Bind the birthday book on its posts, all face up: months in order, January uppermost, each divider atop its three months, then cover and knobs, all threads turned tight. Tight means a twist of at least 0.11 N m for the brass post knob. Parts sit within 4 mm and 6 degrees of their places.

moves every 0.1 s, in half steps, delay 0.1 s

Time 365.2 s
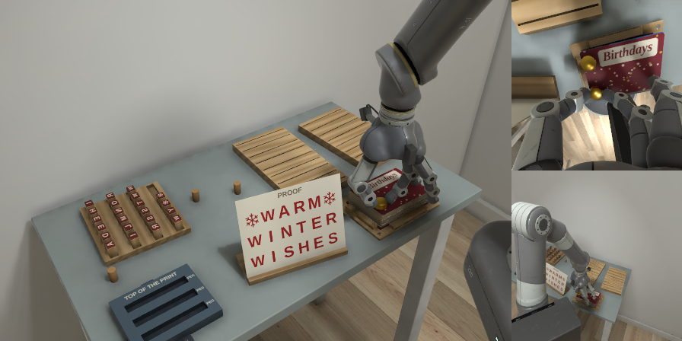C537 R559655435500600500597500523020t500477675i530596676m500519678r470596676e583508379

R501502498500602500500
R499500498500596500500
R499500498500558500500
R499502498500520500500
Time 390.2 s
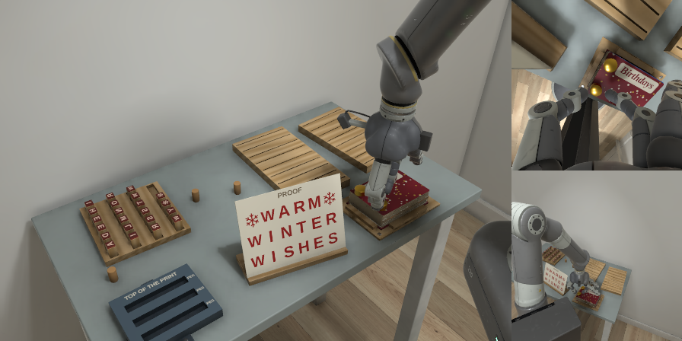C537 R559652435500600500542500591030t500472675i530621660m500526678r470623659e581508375

R500500500500402500500
R498504501500402500500
R498508499499402498500
R499510498499402498500
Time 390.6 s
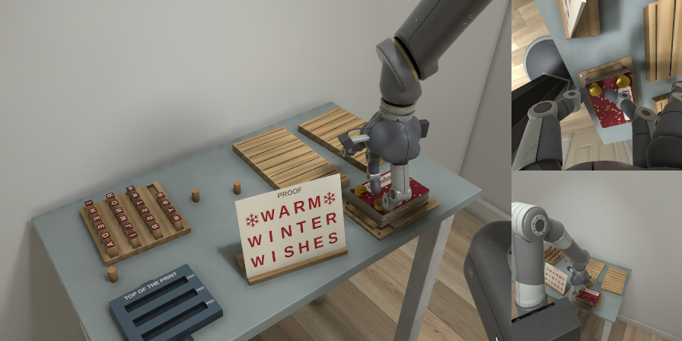C537 R558653435500600500468500595030t500472675i530625657m500526678r470623659e583507377

R499510498500400500500
R500510500498400501500
R500508500500408500500t500503500m500495500r500502498
R500506500500442500500t500511500m500488500
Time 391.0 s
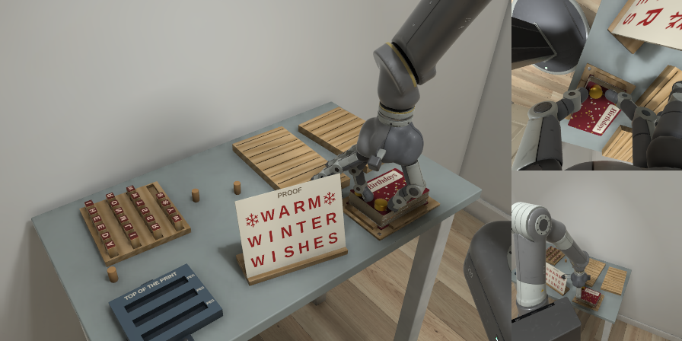C537 R558655435500600500411500546030t500473675i530625657m500525678r470623659e583508379

R502502499500478500500
R500500500500498500500t500500499i500499501m500499499r500502498
R498500501500510500500t500502497i500497503m500493495r500499500
R499502502500544500500t500507496i500493506m500486493r500496503
